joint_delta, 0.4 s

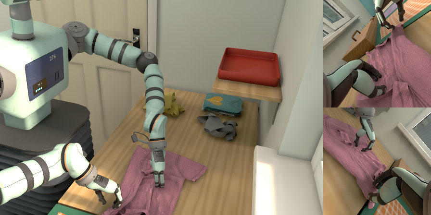R joints 47 69 -68 130 44 -75 97, 418 -204 47, 0 0 -100, 99 17 0, 21, tips 13 23 104, 18 56 105, 3 56 106. L joints 79 28 -90 79 76 -35 27, 518 -45 13, 1 0 -100, -50 87 -1, 21, tips 13 -22 104, 18 -56 105, 3 -56 105. Torso joints 228. Base. Camera 719 -689 723, -24 82 -52, 95 30 2

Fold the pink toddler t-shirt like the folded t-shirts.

R517496504491522497492502t500500500i500501500m500501499 L507510498514489494531501t500500500i500499500m500500500 B500500500
